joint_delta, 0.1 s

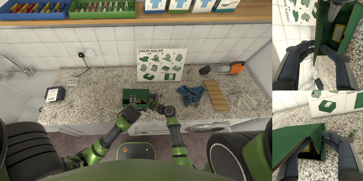R joints -3 -21 108 69 -54 40, 496 -96 117, 81 20 -55, 13 -98 -17, 24, tips 0 -20 144, 12 20 146, -12 22 145. L joints -46 -14 126 -14 -96 42, 431 18 196, 87 -2 -49, -49 0 -87, 12, tips 0 15 145, 12 -14 147, -12 -15 147. Torso joints 816. Base. Head 0 60. Camera 98 0 895, 50 0 -87, 0 -100 0

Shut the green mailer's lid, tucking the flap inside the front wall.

R500500500500499500515t500492501i500507500m500506500 L500500500500500500498t500496501i500500500m500500500 B500500500
